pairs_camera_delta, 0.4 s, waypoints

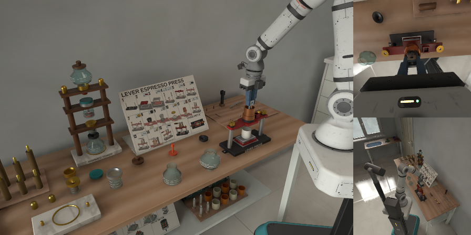R 333 -70 1169, 2 88 47, 85 -26 46, 20. Base. Camera 717, -2 -88 -47

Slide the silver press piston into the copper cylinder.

position x=+0 y=+0 z=+0 grip=+13
